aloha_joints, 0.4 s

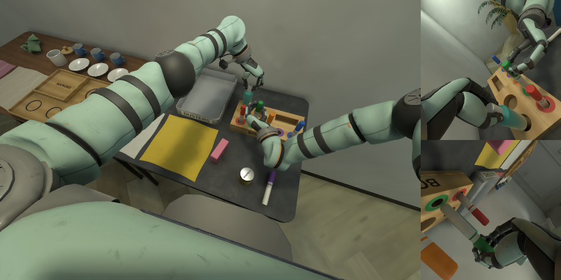R joints 88 25 -128 100 -5 -94 85, 521 -20 167, 99 -10 -4, 10 99 1, 14, tips 13 27 104, 17 53 105, 3 53 105. L joints 82 10 -56 13 132 -87 -56, 604 27 172, 0 0 -100, 2 100 0, 13, tips 13 -25 105, 17 -50 106, 4 -51 105. Torso joints 326. Base. Head 17 57. Camera 86 20 639, 47 16 -87, 29 -96 -2
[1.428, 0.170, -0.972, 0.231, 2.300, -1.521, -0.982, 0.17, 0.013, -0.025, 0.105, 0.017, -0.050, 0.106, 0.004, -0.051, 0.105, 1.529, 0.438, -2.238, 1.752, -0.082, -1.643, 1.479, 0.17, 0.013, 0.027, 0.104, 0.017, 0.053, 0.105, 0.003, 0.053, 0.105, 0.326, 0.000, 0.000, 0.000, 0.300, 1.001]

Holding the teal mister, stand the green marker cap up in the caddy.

[1.429, 0.169, -0.973, 0.230, 2.301, -1.522, -0.981, 0.00, 0.014, -0.044, 0.098, 0.016, -0.037, 0.101, 0.004, -0.046, 0.103, 1.521, 0.436, -2.241, 1.742, -0.089, -1.641, 1.483, 0.00, 0.013, 0.039, 0.100, 0.018, 0.046, 0.102, 0.003, 0.049, 0.103, 0.326, 0.000, 0.000, 0.000, 0.300, 1.001]
